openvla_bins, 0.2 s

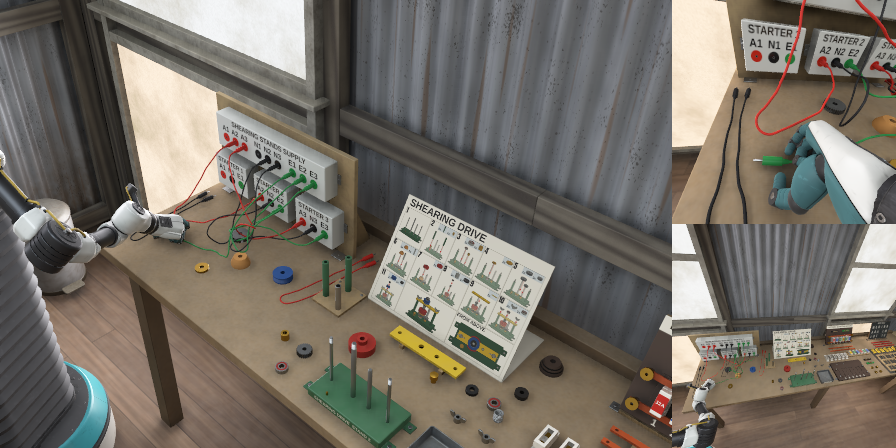R -495 33 2104, -16 44 88, 94 -20 27, 17, tips 18 24 107, 17 67 108, 6 44 74, -10 40 68, -22 39 59. Base. Camera 1271, 0 -81 -59

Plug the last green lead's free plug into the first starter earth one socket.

127 120 125 128 122 123 21 128 135 126 128 122 126 128 128 125 128 129 125 129 128 126 128 128 128
